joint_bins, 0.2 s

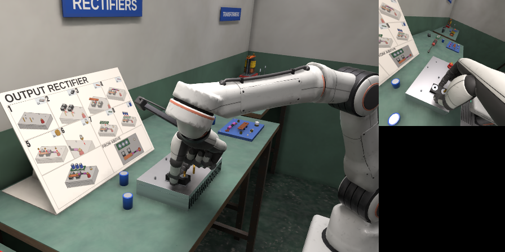R joints -53 21 76 -86 134 92, 499 322 69, 27 -3 -96, 5 -100 4, 13, tips 23 42 177, 23 88 178, 9 64 89, -15 61 80, -31 60 72. Torso joints 256. Base. Camera 155 950 476, 43 -83 -36, -88 -48 6

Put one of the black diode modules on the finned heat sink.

128 128 128 128 128 128 32 127 123 129 128 134 129 128 128 128 128 128 128 128 128 128 128 128 128 128
